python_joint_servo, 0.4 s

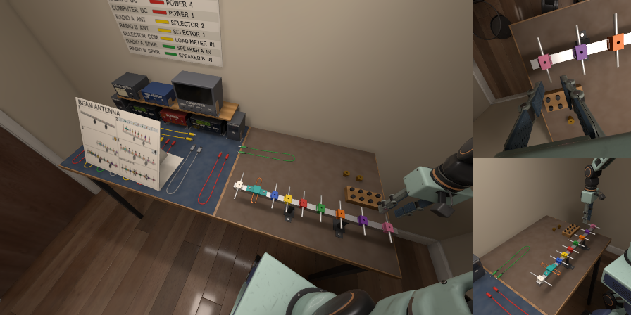R joints 31 21 17 116 -9 44 -24, 436 -120 137, 0 0 -100, -26 96 0, 36. Torso joints 346. Head 33 52. Camera -17 176 676, 52 34 -78, 55 -84 0
arm.servo_j([0.534, 0.368, 0.291, 2.027, -0.155, 0.767, -0.415])
arm.gripper.move(0.036)
torso.move(0.346)
head.move(0.580, 0.899)

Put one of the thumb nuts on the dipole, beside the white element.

arm.servo_j([0.388, 0.572, 0.272, 1.772, -0.204, 0.823, -0.284])
head.move(0.577, 0.899)
